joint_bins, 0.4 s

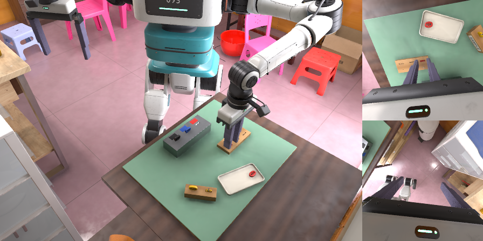R joints -24 129 40 109 -53 87 -141, 390 -297 270, 0 0 -100, 0 -100 0, 128. L joints 104 48 -116 100 -83 73 -75, 474 255 53, 0 0 -100, 83 -55 0, 28. Torso joints 304. Base. Camera 1078 211 728, -70 -14 -70, -19 98 0

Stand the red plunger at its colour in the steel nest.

128 128 128 128 128 128 128 255 127 127 128 127 127 127 128 56 128 128 128 128
